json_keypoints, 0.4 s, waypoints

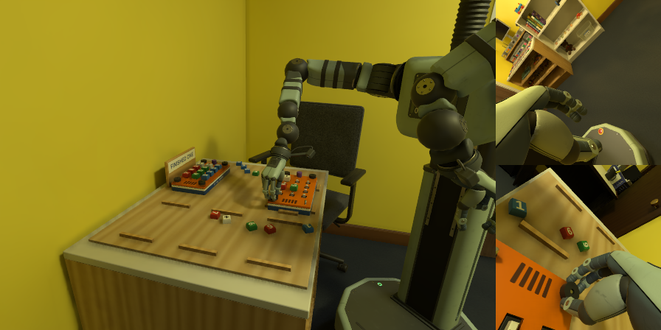R 494 -223 53, -1 0 -100, 90 43 0, 15, tips 12 26 104, 21 54 105, 3 53 105, -8 35 48. L 358 238 152, 1 0 -100, 86 -50 1, 35, tips 12 -15 104, 20 -63 105, 6 -63 105, -9 -34 56. Base. Camera 948 436 433, -45 -83 -33, -88 48 0
{"right": {"points": [495.0, -222.8, 173.1, 478.5, -230.2, 53.2, 510.1, -214.9, 53.0], "thumb": [11.8, 25.6, 103.6], "index": [21.3, 53.8, 104.8], "middle": [3.4, 52.8, 104.6], "ring": [-8.2, 34.8, 47.8]}, "left": {"points": [356.8, 237.6, 271.5, 381.5, 223.7, 151.8, 334.1, 251.4, 151.3], "thumb": [12.3, -15.3, 104.2], "index": [20.3, -62.7, 105.2], "middle": [5.6, -63.1, 105.2], "ring": [-8.7, -33.9, 55.5]}, "base": [0.0, 0.0, 0.000]}

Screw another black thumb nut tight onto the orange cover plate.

{"right": {"points": [496.4, -221.9, 174.0, 485.3, -221.8, 54.1, 506.1, -221.3, 53.9], "thumb": [16.7, 55.5, 89.1], "index": [17.7, 37.8, 98.6], "middle": [4.2, 39.5, 97.6], "ring": [-8.2, 35.4, 47.1]}, "left": {"points": [356.9, 237.1, 271.7, 380.9, 223.6, 151.8, 333.3, 251.4, 151.7], "thumb": [11.5, -14.9, 104.2], "index": [20.3, -62.5, 105.1], "middle": [5.7, -63.2, 105.3], "ring": [-8.7, -33.8, 55.6]}, "base": [0.0, -0.1, 0.000]}
